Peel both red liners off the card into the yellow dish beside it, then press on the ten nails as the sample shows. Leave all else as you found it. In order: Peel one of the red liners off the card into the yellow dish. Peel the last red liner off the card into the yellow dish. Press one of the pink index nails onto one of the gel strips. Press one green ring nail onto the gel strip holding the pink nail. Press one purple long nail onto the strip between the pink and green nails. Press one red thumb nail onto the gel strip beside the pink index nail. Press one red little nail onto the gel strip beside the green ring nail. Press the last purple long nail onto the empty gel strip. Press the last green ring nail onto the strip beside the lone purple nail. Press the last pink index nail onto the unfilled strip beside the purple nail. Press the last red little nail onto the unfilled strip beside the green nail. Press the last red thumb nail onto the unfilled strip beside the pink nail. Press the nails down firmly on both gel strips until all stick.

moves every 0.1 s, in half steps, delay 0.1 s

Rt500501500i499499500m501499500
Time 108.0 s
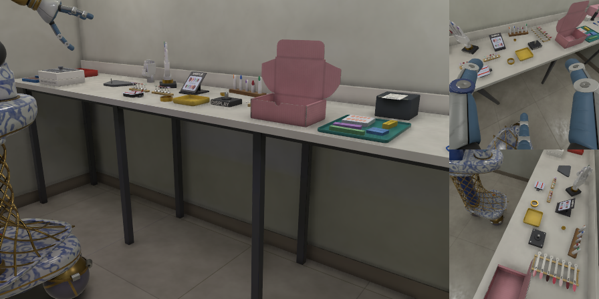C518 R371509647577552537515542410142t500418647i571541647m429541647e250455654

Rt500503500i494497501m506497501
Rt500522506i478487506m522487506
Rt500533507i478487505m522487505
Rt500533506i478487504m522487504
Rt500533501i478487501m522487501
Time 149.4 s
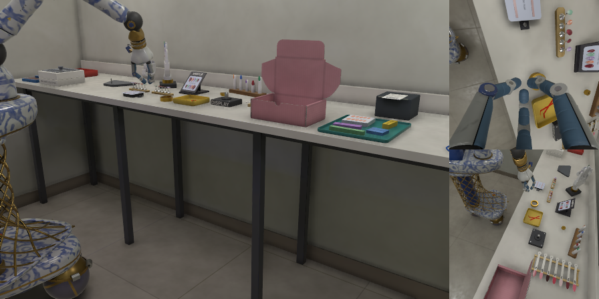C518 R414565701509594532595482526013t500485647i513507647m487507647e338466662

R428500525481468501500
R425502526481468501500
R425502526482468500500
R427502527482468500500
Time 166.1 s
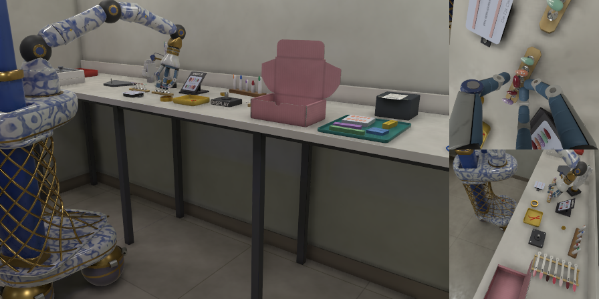C518 R429579747474595481565531569019t500465647i507504647m492504647e381497715

R516500499
R514500498
R509500500
R505502503
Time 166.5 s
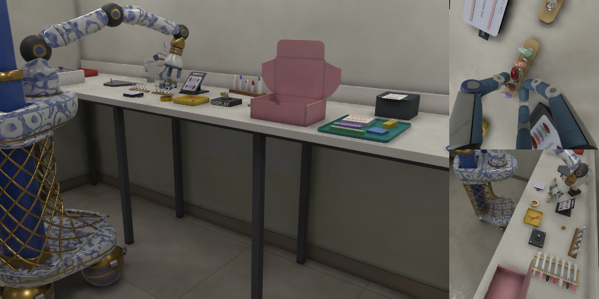C518 R432580747474595481565531569019t500465647i507504647m492504647e382500715

hold
R503500504
hold
R504500502
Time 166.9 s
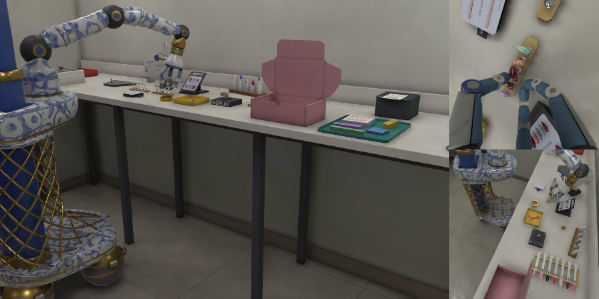C518 R433580748474595481565531569019t500465647i507504647m492504647e383502715

hold
R502500501
R501498503
hold
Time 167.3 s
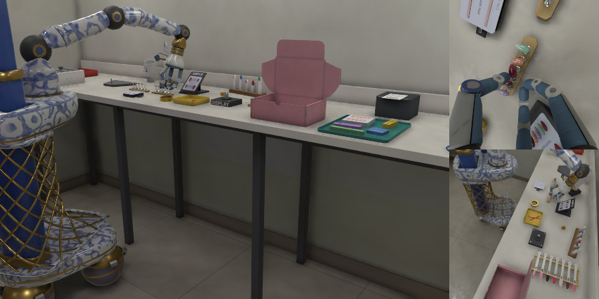C518 R433580748474595481565531569019t500464647i507504647m492504647e383503715

R502500501
R502500501
hold
Rt500499500
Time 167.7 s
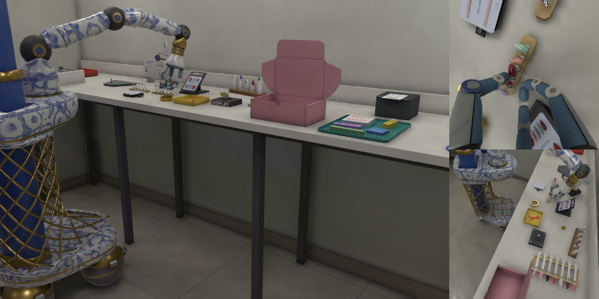C518 R433580748474595481565531569020t500464647i507504647m492504647e383503715

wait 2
R495498497
R490496493500498500500
R488496494503490499500t500501500
R488498498507484499500
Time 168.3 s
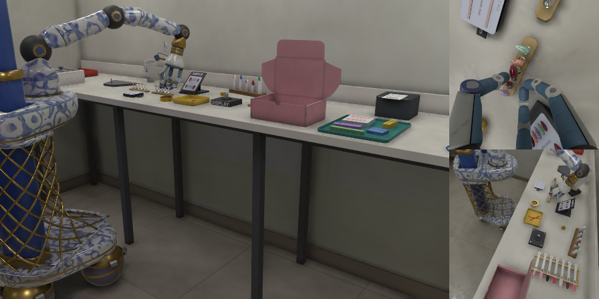C518 R432579747475595481564531570020t500463647i507504647m492504647e382499715

R487498500510482498500
R486496497508482497500
R486496497508482497500
R487498500508482497500
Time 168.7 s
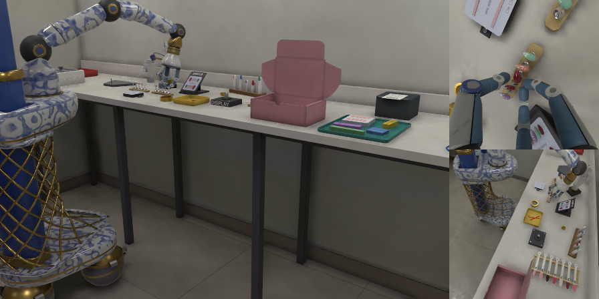C518 R429579747478596484555525580019t500464647i507504647m492504647e379492713

R491498500505488498500
R496498500503494499500
R496498498502496501500
hold
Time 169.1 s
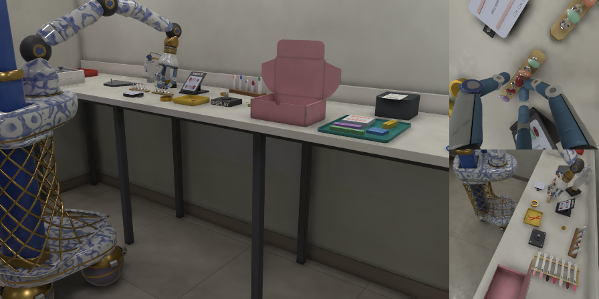C518 R428579747481597486548522585019t500464647i507504647m492504647e378489712

R497498496500500500500
hold
hold
hold
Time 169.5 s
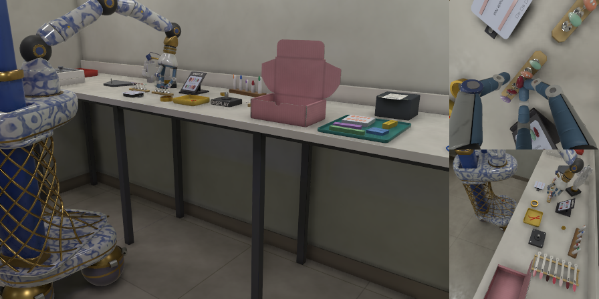C518 R427579747481597486548522585019t500464647i507504647m492504647e377488711

R501500498
hold
hold
hold
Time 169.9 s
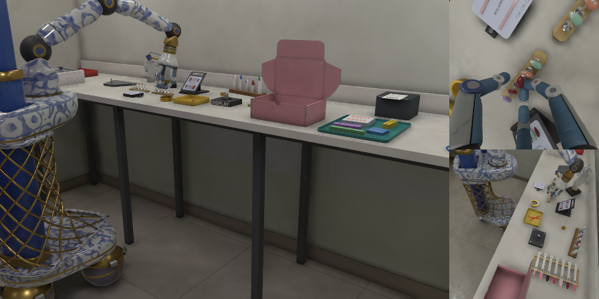C518 R427579746481597486548522585019t500465648i507504647m492504647e377488711

hold
Rt500501501
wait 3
Rt500501501
hold
Rt500502500
Rt500503500
hold
Rt500503500
Rt500503500
Rt500503500
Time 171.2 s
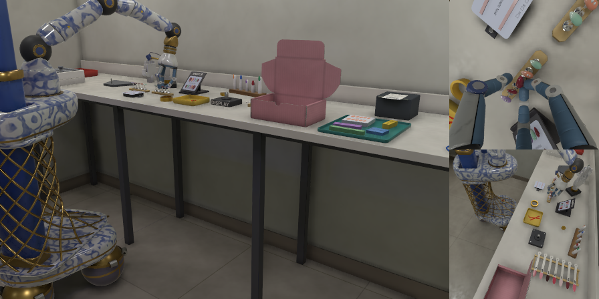C518 R427579746481597486548522585015t500470649i507504647m492504647e377488711

Rt500503500
Rt500504499
hold
Rt500504499
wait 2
Rt500503500
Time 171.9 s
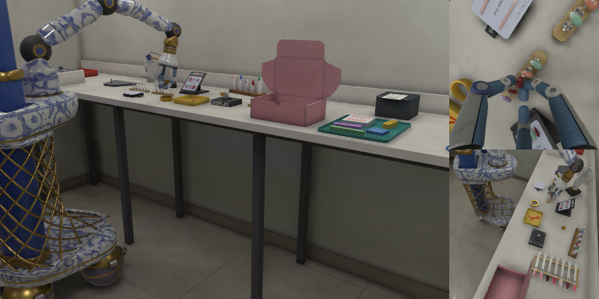C518 R427579746481597486548522585011t500476648i507504647m492504647e377488711

hold
Rt500503499
Rt500503499
Rt500503499
